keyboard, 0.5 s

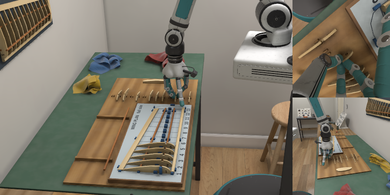R 83 806 1582, 0 100 -4, -99 0 16, 3, tips 0 -8 147, 108 -35 134, 6 8 147, -7 8 147, -112 -37 130. Base. Camera 840, -2 46 89, 100 5 0

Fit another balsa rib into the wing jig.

> r40 s4 q2 x3 thumb 0 2 -1 index -10 3 7 middle -1 -1 0 ring 1 -2 -1 little 9 3 7
